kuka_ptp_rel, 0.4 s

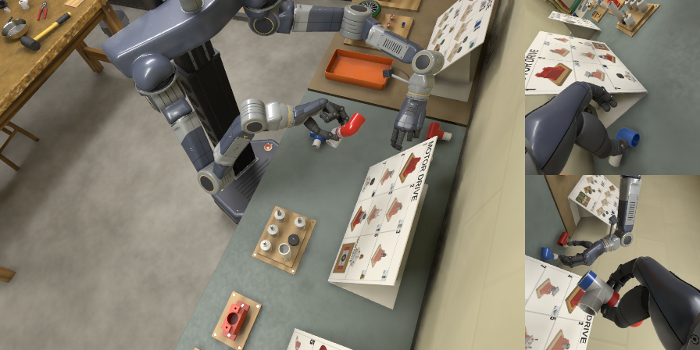R joints 10 51 -33 106 46 -70 -66, 545 41 306, 85 22 -48, -17 98 14, 27, tips 15 27 124, 23 70 125, 7 68 125, -10 43 56, -22 41 51. L joints 41 78 -73 50 105 -75 -74, 627 253 116, 13 -2 -99, -27 96 -5, 57, tips 15 -11 124, 24 -82 126, 7 -82 125, -10 -40 66, -21 -39 59. Torso joints 557. Base. Camera 886 -389 1072, -45 22 -87, 68 72 -16

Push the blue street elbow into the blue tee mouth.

R: PTP_REL {A1 -0.02, A2 0.12, A3 0.04, A4 0.08, A5 0.00, A6 -0.12, A7 0.12}
R: GRIP(12.3)
L: PTP_REL {A1 -2.59, A2 -2.80, A3 -0.95, A4 -3.92, A5 -3.19, A6 6.21, A7 -8.98}
